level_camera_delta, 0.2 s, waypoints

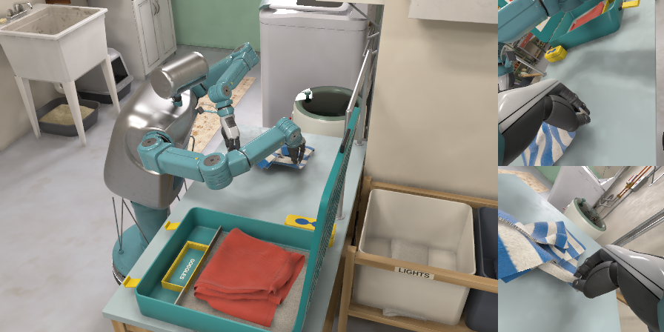R 137 1020 1478, 1 100 1, 49 -1 87, 0, tips 15 43 122, 21 57 125, 5 54 124. L -109 1009 1549, -7 99 11, -52 -13 84, 0, tips 15 -41 123, 21 -52 125, 4 -54 125. Base. Camera 1893, -2 57 82, 100 4 0

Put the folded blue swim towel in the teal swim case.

R500492498499499501500t504527485i499477489m500491496 L495498503499504499500t505468484i498522489m502512494
